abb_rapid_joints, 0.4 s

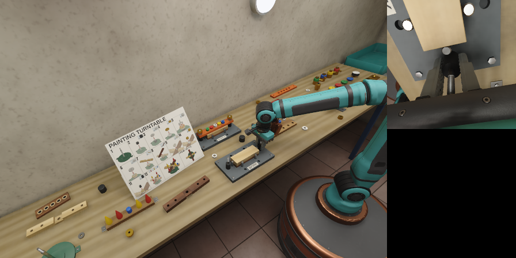R joints -99 -7 114 0 73 137, -21 505 44, 0 0 -100, 61 79 0, 23. Base. Camera -840 478 840, 69 34 -64, 36 -93 -11
MoveAbsJ [-99.2,-7.1,114.1,0.0,72.9,136.9], vmax, fine, tool0;
g_MoveTo 22.7;
Set_base [0.0,0.0,0.0];

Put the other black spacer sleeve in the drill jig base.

MoveAbsJ [-99.1,-7.0,114.3,0.0,72.6,136.9], vmax, fine, tool0;
g_MoveTo 55.7;
